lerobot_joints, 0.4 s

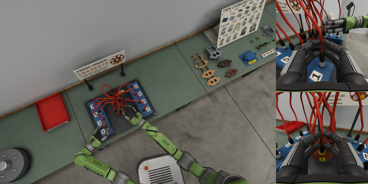R joints -37 2 42 62 8 -30 97, 638 223 164, 79 60 -16, 60 -80 0, 2, tips 19 -7 148, 18 11 147, -18 11 146, -18 -9 146. L joints 51 4 46 44 132 -128 49, 536 376 139, 64 -77 -8, -77 -64 0, 2, tips 18 7 148, 18 -11 148, -18 -11 146, -18 12 146. Torso joints 611. Base. Camera 354 220 1354, 31 -10 -95, -21 -98 3
{"right_j1.pos": -37.0, "right_j2.pos": 1.7, "right_j3.pos": 42.1, "right_j4.pos": 62.5, "right_j5.pos": 7.8, "right_j6.pos": -29.6, "right_j7.pos": 97.1, "right_grip.pos": 2, "right_thumb_x.pos": 18.7, "right_thumb_y.pos": -7.1, "right_thumb_z.pos": 147.5, "right_index_x.pos": 18.4, "right_index_y.pos": 11.0, "right_index_z.pos": 147.4, "right_middle_x.pos": -18.4, "right_middle_y.pos": 10.6, "right_middle_z.pos": 146.2, "right_ring_x.pos": -18.4, "right_ring_y.pos": -9.4, "right_ring_z.pos": 145.7, "left_j1.pos": 51.4, "left_j2.pos": 4.5, "left_j3.pos": 46.3, "left_j4.pos": 43.9, "left_j5.pos": 131.6, "left_j6.pos": -127.5, "left_j7.pos": 49.0, "left_grip.pos": 1, "left_thumb_x.pos": 18.3, "left_thumb_y.pos": 7.1, "left_thumb_z.pos": 147.5, "left_index_x.pos": 18.4, "left_index_y.pos": -10.6, "left_index_z.pos": 147.7, "left_middle_x.pos": -18.4, "left_middle_y.pos": -11.1, "left_middle_z.pos": 145.6, "left_ring_x.pos": -18.4, "left_ring_y.pos": 11.6, "left_ring_z.pos": 146.1, "t1.pos": 611.2, "forward.pos": 0.0, "left.pos": 0.0, "turn_left.pos": 0.0}

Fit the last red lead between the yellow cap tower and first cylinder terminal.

{"right_j1.pos": -37.0, "right_j2.pos": 1.7, "right_j3.pos": 41.7, "right_j4.pos": 62.0, "right_j5.pos": 7.6, "right_j6.pos": -29.4, "right_j7.pos": 97.1, "right_grip.pos": 0, "right_thumb_x.pos": 18.7, "right_thumb_y.pos": 27.9, "right_thumb_z.pos": 123.5, "right_index_x.pos": 18.4, "right_index_y.pos": -36.0, "right_index_z.pos": 111.3, "right_middle_x.pos": -18.4, "right_middle_y.pos": -31.3, "right_middle_z.pos": 114.2, "right_ring_x.pos": -18.4, "right_ring_y.pos": 31.7, "right_ring_z.pos": 114.5, "left_j1.pos": 51.5, "left_j2.pos": 5.0, "left_j3.pos": 45.7, "left_j4.pos": 43.3, "left_j5.pos": 131.3, "left_j6.pos": -127.8, "left_j7.pos": 48.5, "left_grip.pos": 0, "left_thumb_x.pos": 18.3, "left_thumb_y.pos": -27.9, "left_thumb_z.pos": 123.5, "left_index_x.pos": 18.4, "left_index_y.pos": 37.4, "left_index_z.pos": 110.7, "left_middle_x.pos": -18.4, "left_middle_y.pos": 30.9, "left_middle_z.pos": 114.7, "left_ring_x.pos": -18.4, "left_ring_y.pos": -32.4, "left_ring_z.pos": 114.2, "t1.pos": 610.5, "forward.pos": -0.1, "left.pos": 0.1, "turn_left.pos": 0.0}
